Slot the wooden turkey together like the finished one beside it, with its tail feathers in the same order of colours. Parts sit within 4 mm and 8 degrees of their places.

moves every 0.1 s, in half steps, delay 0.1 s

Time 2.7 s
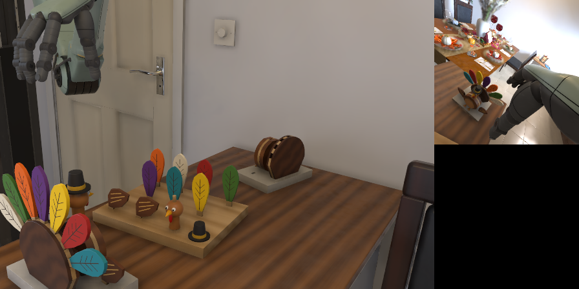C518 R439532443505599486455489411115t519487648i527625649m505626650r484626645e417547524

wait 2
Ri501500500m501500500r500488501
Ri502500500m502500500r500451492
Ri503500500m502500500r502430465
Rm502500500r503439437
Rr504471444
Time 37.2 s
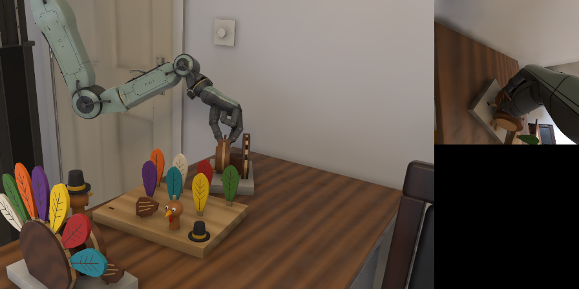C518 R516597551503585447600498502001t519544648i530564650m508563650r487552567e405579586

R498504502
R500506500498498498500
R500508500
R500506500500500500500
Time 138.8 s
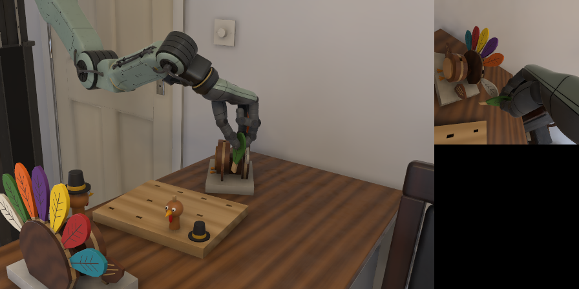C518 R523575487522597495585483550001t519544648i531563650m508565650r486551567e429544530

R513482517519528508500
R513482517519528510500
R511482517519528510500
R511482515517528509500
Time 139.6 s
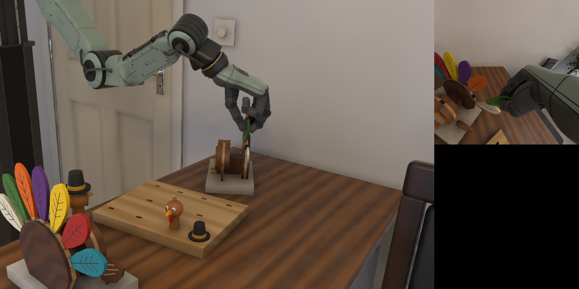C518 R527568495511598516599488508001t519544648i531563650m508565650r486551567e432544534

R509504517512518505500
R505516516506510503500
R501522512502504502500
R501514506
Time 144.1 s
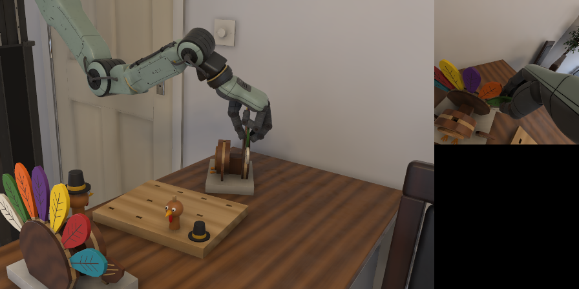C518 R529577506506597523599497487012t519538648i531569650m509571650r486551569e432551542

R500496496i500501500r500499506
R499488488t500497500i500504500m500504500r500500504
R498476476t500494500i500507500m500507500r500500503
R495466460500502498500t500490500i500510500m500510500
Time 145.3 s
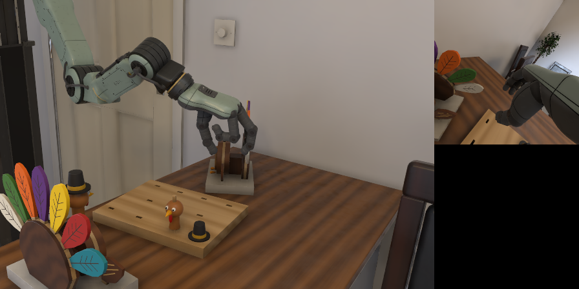C518 R513577474526596509594477473057t519518648i531594650m508594650r486548579e417556535

R424524434485520485500
R423522438485520487500
R425518444485520489500
R432514456487518491500
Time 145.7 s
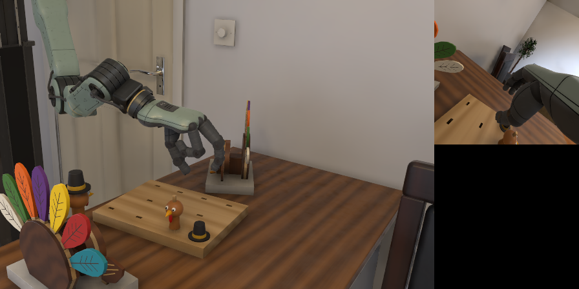C518 R498582458538592494585463463057t519518648i531594650m508594650r486548579e405564538

R445512464489514493500
R460508473492510495500
R475506484494506497500
R489504493
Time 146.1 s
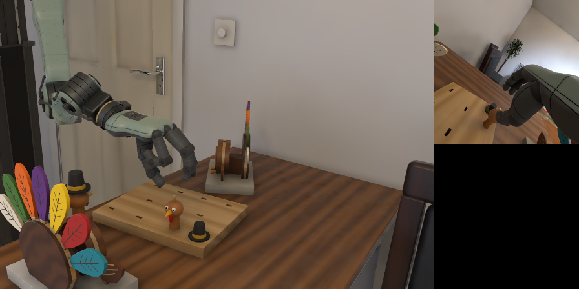C518 R485584449542589482578454458057t519518648i531594650m508594650r486548579e397569542

hold
hold
R500502502t500501500m500499500
R502510502t500505500i500496500m500496500
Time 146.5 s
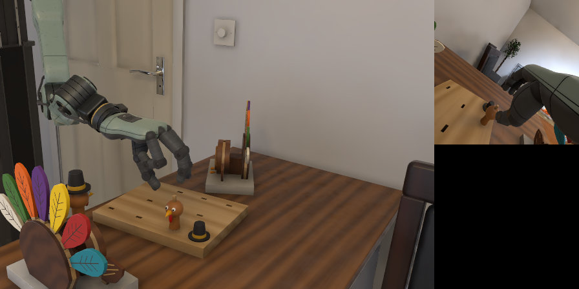C518 R484585448543588480577453458057t519518648i531594650m508594650r486548579e397569542

R504522500t500506500i500495500m500495500
R506536499i500495500m500495500
R508544499t500504500i500495500m500495500
R508546497t500503500i500495500m500495500
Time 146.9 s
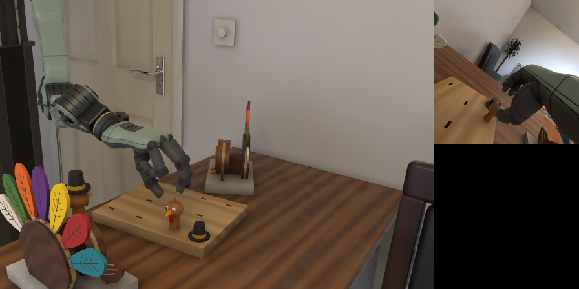C518 R485591447543588480578453458047t519523649i531589650m508589650r486548579e397569543

R508542497t500503500i500495500m500495500
R506532499t500503500i500495500m501495500
R504522500t500504500i500495500m501495500
R502512500t500504500i500495500m500495500
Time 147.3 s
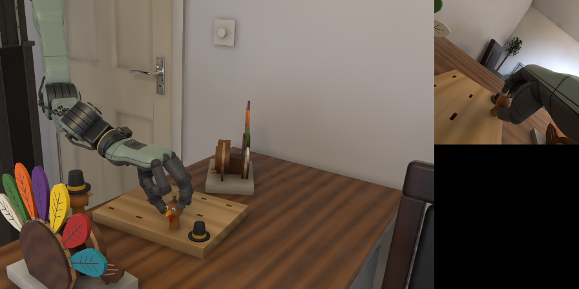C518 R486599447543588480578453458037t520527649i531583650m508583650r486548579e397569543

Rt500504500i500495500m500495500
Rt500499500i500499500m500499500
Rt500507498i499497499m500497498r500500499
Rt501515497i499494498m499494497r500500496
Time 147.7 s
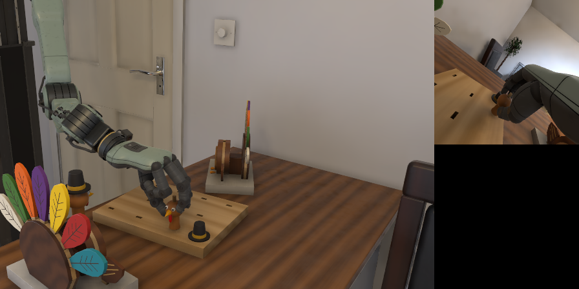C518 R486600447543588480578453458033t519527649i531580650m508580650r486548579e397569543

Rt502520495i499492497m499492496
Ri499492498m500492497r500500496
Ri499491498m500491497r500500497
Rt501518496r500500497
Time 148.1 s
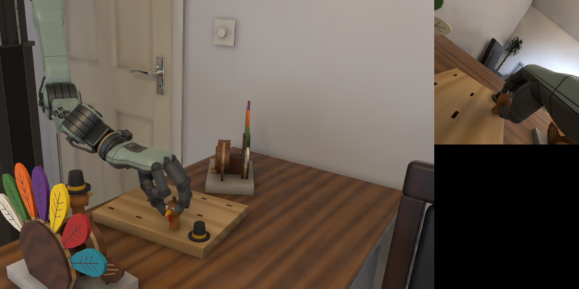C518 R486600447542588480578453458029t520530648i531579649m508579649r486549575e397570543

Rr500501497
Rr500501497
R500498498
Rr500501497
hold
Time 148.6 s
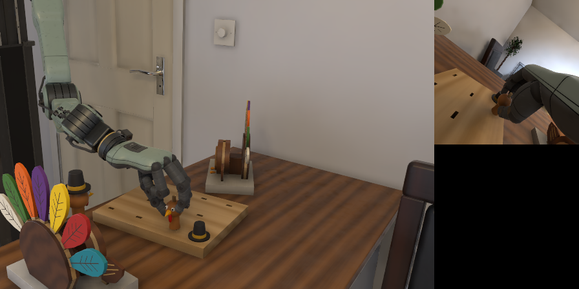C518 R486600447542588481578453458029t519530648i531578650m508579649r486550571e397569543

hold
R500482500r500502498
R502466502500502500500
R505454514500506500500
R511452531500512500500
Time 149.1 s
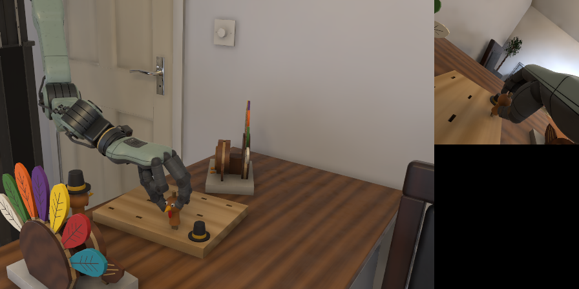C518 R486596447542589480577454457029t519530648i531578650m508579649r486552567e397569543

R519460555500520500500
R526470572498526500500
R529476580498528500500
R529478578500528500500
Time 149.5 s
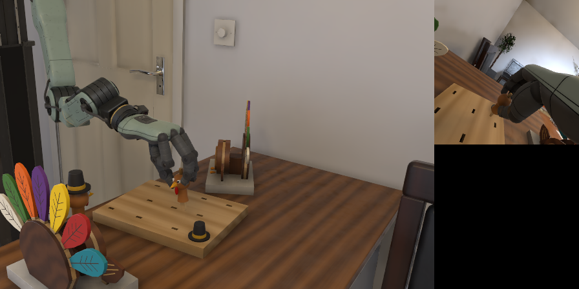C518 R490587458539588474571453447028t519531648i531578650m508578649r486552567e397574553

R528478574500528502500
R526478574500530502500
R526478576500530500500
R529476580500530500500
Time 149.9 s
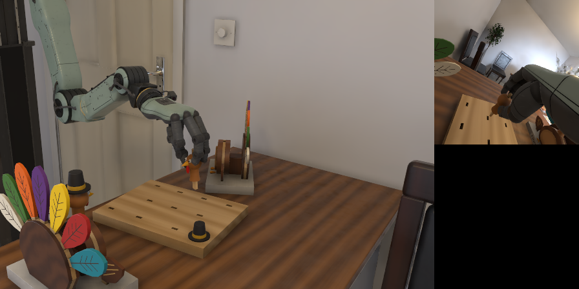C518 R496582474532589466557454432028t519531648i531578650m508578649r486552567e399578566

R531476584500532502500
R533474588500534502500
R536472591500534502500
R536472595500536504500
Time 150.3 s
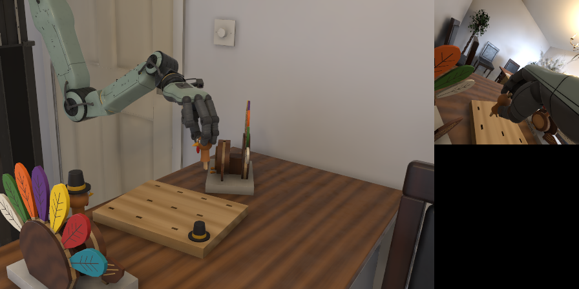C518 R502576493523588459539453421028t519531648i531578650m508578649r486552567e404578574

R538470595500538504500m500493498
R538472595500536504500
R536472593500536504500
R533478588502534502500
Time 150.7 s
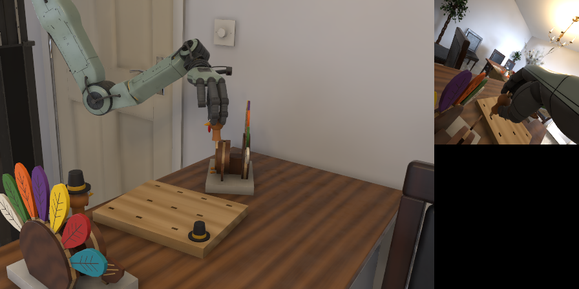C518 R509570514510588454516452413028t519531648i531578650m508578649r486552567e419573581

R530490574502528502500
R522506552502520504500
R512520527502512504500
R503522510
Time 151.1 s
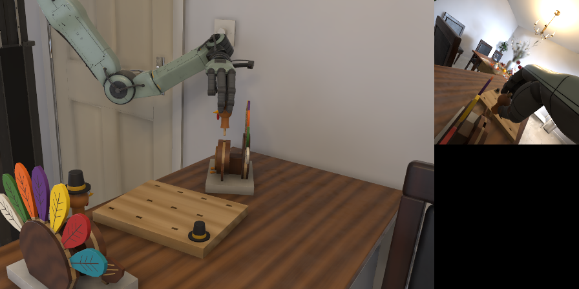C518 R514567530499588452497452412028t519531648i531578650m508578649r486552567e432565588

R500514502
hold
R500500500
hold
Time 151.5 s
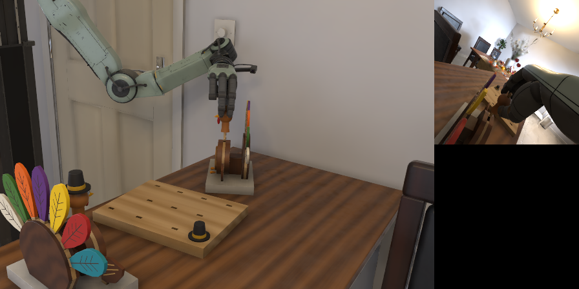C518 R514570531497588453496453412028t519531648i531579650m508578649r486552567e433565588

hold
R500500500502496500500
R498500500506494499500
R498500498506494501500
R500500498506492501500
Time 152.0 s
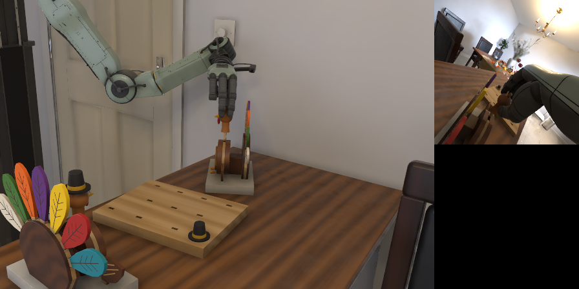C518 R514570532499589455498455411028t519531648i531578650m508578649r486552567e432565588

R500500500506492499500
R498500500506494499500
R498500500504494502500
hold
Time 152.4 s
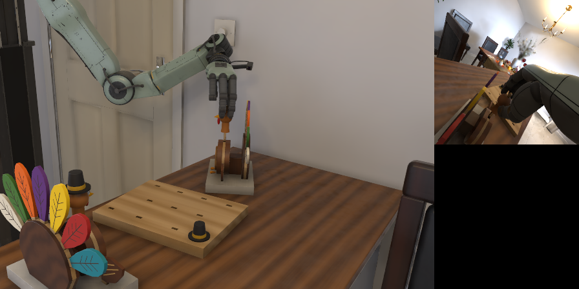C518 R514571532500591459503459409028t519531648i531579650m508578649r486552567e431566587

R500502498502498500500
R500502498502498500500
R500502500
R500504502i498491497
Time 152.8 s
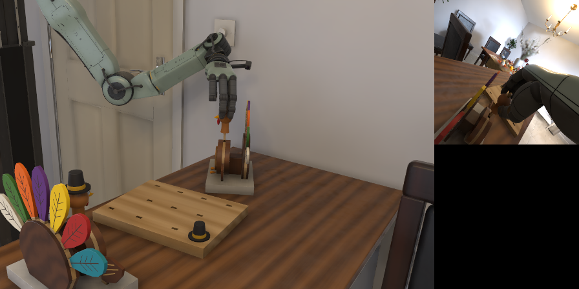C518 R514571531501592461505461408028t519531648i531579650m508578649r486552567e430567586

R500506502
R500504500
R500504500
R500506500
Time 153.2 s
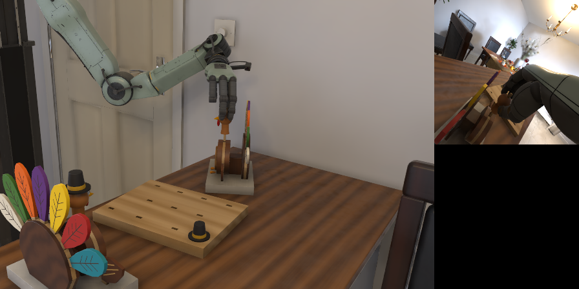C518 R514572532501592461506461408028t519531648i531578649m508578649r486552567e430567587

R500508500
R500510500
R500510500
R500508500
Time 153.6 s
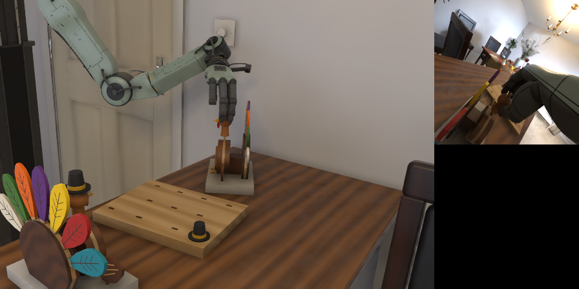C518 R514574532501592461506461408028t519531648i531578649m508578649r486552567e429567587

R500508500
R500508500
R500508500
R500510500
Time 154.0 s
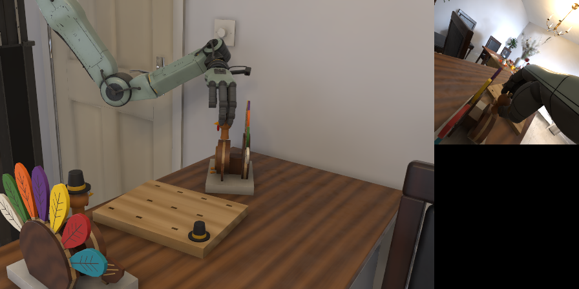C518 R514576532501592461506461408028t519531648i531578649m508578649r486552567e428568587

R500510500
R500508500
R500506500
hold
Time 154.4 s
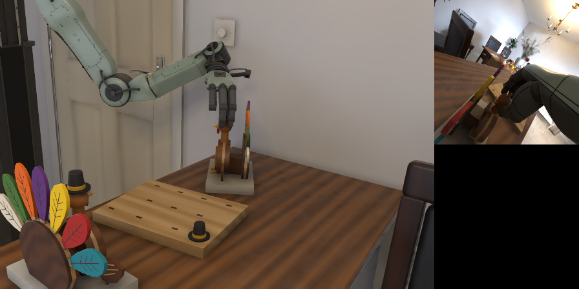C518 R514578532501592461506461408028t519531648i531579649m508578649r486552567e428568587

R498506500
hold
R500506500
hold
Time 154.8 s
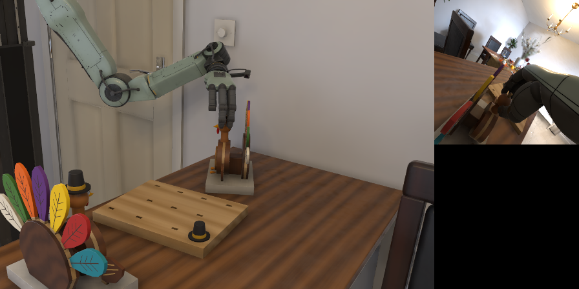C518 R514578532501592460506460408028t519531648i531579649m508578649r486552567e428568587

hold
Rt501511498i499494499m500496499
R500504500t500502500i500499500m500499500
R500502500t500499500i500501500m500501500
R500500500
Rt500499500i500501500m500501500
Rt500499500
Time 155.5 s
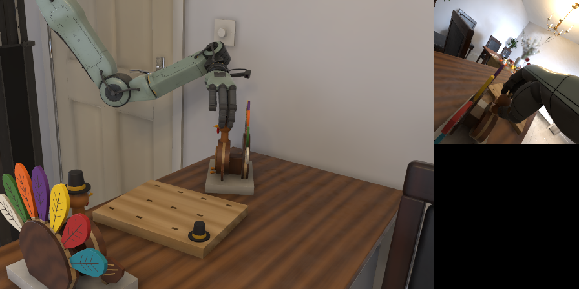C518 R514578532501592461506461408032t519529649i531580650m508580650r486552567e428568587

Rt500496500i500504500m500504500
Rt500493500i500507500m500508500r500498505
Rt500495500r500499506
Rt500498500m500504500r500499506
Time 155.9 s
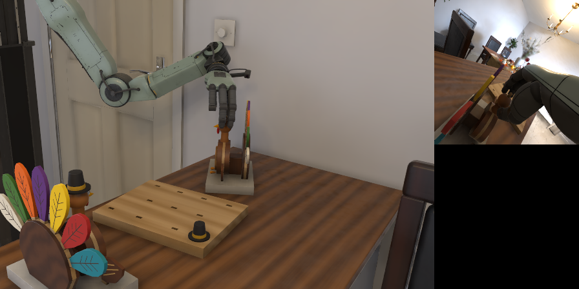C518 R514578532501592461506461408042t519524649i531586650m508586650r486551569e428568587

Rt500501500r500499506
R498500500r500499505
Rr500498505
hold
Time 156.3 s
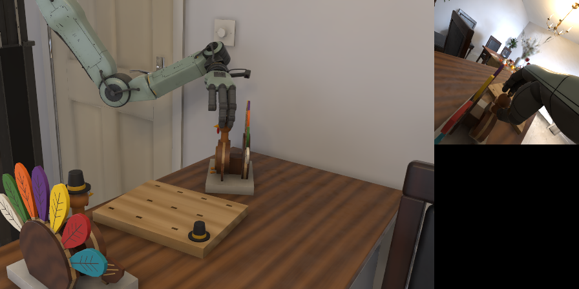C518 R514578532501592461506461408044t519524649i531588650m508588650r486550577e428568587

Rr500499502
hold
hold
hold
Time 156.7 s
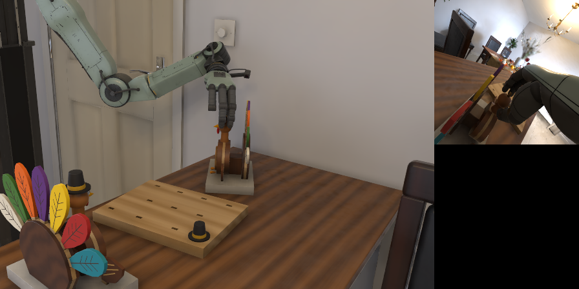C518 R514578532501592461506461408044t519524649i531588650m508588650r486548579e428568587

hold
hold
hold
hold
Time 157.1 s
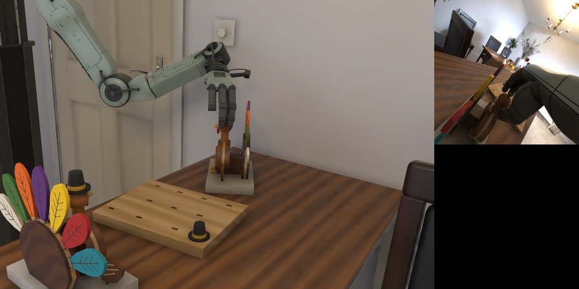C518 R514578532501592461506461408044t519524649i531588650m508588650r486548579e428568587

R500484502
R500466504
R501446506500498500500
R500434498500496502500
